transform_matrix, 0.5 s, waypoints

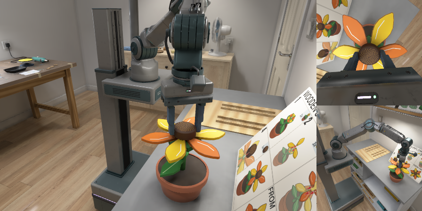R 437 -526 196, 1 1 -100, -83 -56 -1, 57. Base. Camera 554 -963 460, -36 84 -41, 92 40 0
matrix: 0.556 -0.831 0.011 0.437 -0.831 -0.556 0.006 -0.526 0.001 -0.012 -1.000 0.196; gripper: 0.057
base: 0.000 0.000 0.000

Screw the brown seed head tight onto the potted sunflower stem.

matrix: 0.551 -0.834 0.009 0.437 -0.834 -0.551 0.009 -0.526 -0.002 -0.012 -1.000 0.197; gripper: 0.068
